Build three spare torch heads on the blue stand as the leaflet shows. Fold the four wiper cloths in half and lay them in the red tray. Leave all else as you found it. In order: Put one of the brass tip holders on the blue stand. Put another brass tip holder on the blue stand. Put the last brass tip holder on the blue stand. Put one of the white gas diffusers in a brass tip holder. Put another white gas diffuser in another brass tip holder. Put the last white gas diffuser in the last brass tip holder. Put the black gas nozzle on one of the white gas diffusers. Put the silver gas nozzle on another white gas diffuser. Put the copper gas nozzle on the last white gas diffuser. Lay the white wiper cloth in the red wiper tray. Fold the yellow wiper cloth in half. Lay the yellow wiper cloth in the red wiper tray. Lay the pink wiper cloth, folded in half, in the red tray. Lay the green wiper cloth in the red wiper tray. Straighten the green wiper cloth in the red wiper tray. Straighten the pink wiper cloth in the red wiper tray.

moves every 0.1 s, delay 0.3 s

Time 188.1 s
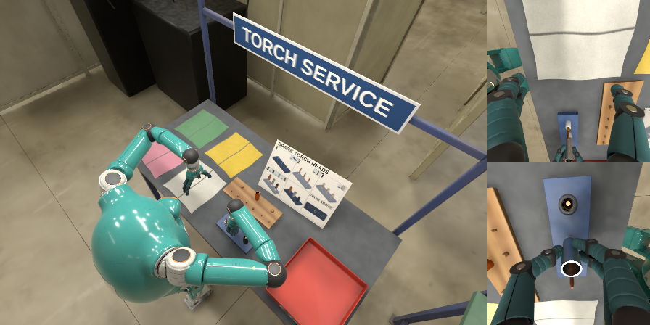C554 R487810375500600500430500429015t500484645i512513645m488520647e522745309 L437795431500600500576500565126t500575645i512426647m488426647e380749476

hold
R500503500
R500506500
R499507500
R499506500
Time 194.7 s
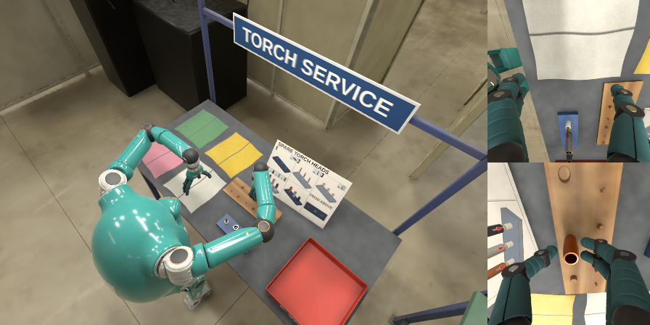C554 R516814424501600500430500429036t500473645i512526646m488526647e515751349 L437795431500600500576500565126t500575645i512426647m488426647e380749476

R500503500
hold
hold
hold
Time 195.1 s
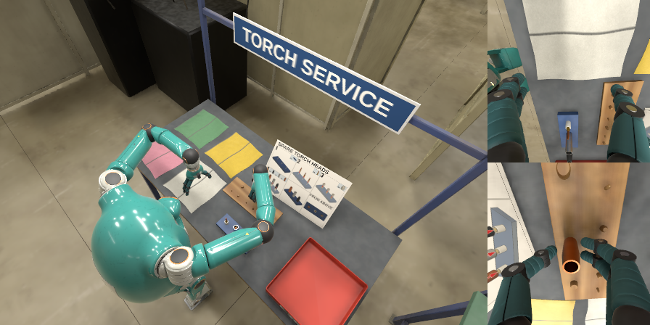C554 R515818424500600500430500429036t500473645i512526646m488526647e514753349 L437795431500600500576500565126t500575645i512426647m488426647e380749476

Rt500508500i500492500m500492500
R500500499t500501500i500499500m500499500
Rt500505499i500497499m500496499
Rt500505500i500496500m500495500
Rt500504500i500496500m500495500
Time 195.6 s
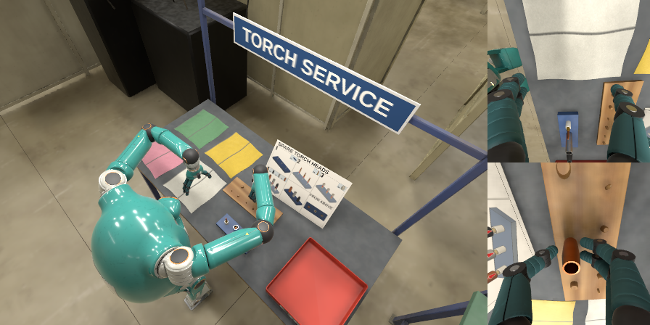C554 R515818424500600500430500429028t500477645i512522646m488522647e514753349 L437795431500600500576500565126t500575645i512426647m488426647e380749476

Rt500504501i500497501m500501501
Rt500501500i500496500m500502500
Rt500499500i500496500
Rt500503499i500498500m500495499
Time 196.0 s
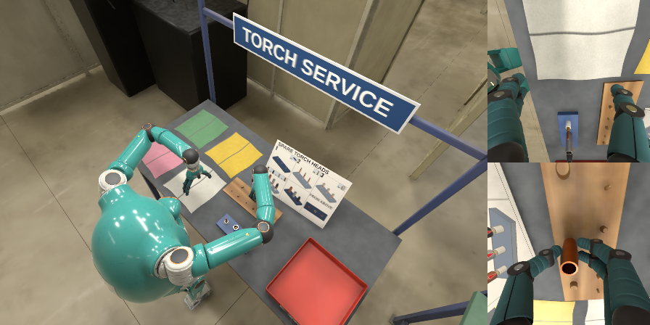C554 R515818424500600500430500429022t500481645i512519646m488520647e514753349 L437795431500600500576500565126t500575645i512426647m488426647e380749476

Rt500508497i500496498m500491498
Rt500512496i500494498m500489497
Rt500510496i500495498
Rm500489497
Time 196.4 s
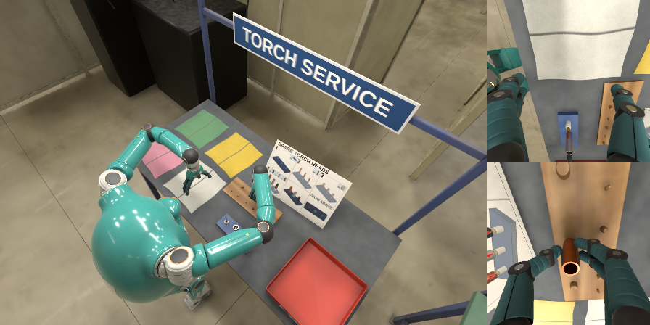C554 R516818424500600500430500429020t500482645i512516646m488521647e514753349 L437795431500600500576500565126t500575645i512426647m488426647e380749476

Rt500509497
hold
Rm500488496
R500498500
